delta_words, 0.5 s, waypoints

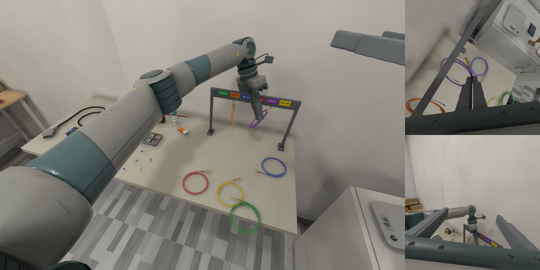R 286 100 350, -41 7 91, 91 12 41, 128. L 225 453 591, 35 90 -24, 31 -36 -88, 4. Camera 655, 0 68 73, 100 0 0

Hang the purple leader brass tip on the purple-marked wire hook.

R right 0 tipaway 0 L left 1 away 1 open 16
